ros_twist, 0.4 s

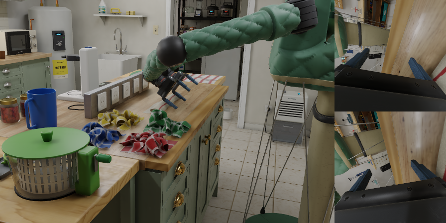R 599 -58 982, -84 0 -54, 54 -1 -84, 110. L 596 122 983, -84 0 -55, 55 0 -84, 110. Base. Camera 139 1725 1400, 30 -91 -28, -95 -32 2

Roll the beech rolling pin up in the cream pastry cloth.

right_twist: {linear: {x: 0.019, y: 0.000, z: -0.008}, angular: {x: 0.00, y: 0.00, z: 0.00}}
right_gripper: {position: 0.110}
left_twist: {linear: {x: 0.019, y: 0.000, z: -0.010}, angular: {x: 0.00, y: 0.00, z: 0.00}}
left_gripper: {position: 0.110}
cmd_vel: {linear: {x: 0.000, y: 0.000}, angular: {z: 0.000}}
